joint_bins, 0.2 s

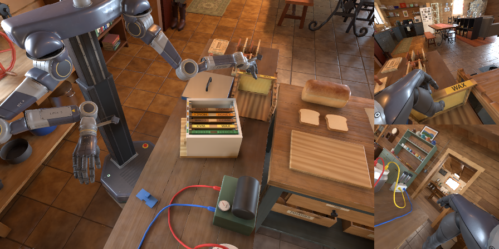R joints 75 71 -130 131 -19 -102 109, 410 -338 293, 44 -37 -82, 63 -52 57, 96, tips 15 -12 123, 21 106 124, 4 106 125, -13 107 122, -28 104 102. L joints 22 53 63 47 -72 -38 77, 478 716 161, 43 27 -86, 44 -89 -6, 19, tips 15 -23 125, 15 -70 126, 6 -44 74, -10 -40 66, -22 -39 59. Torso joints 703. Base. Camera 961 -433 1065, -44 48 -76, 74 67 -1

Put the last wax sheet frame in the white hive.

128 128 128 128 128 128 128 255 128 128 128 128 128 128 128 128 128 128 128 128 128 128 128 128 128 128 128 128 128 128 25 128 126 128 128 130 128 128 128 128 128 128 128 128 128 128 128 128 128 128
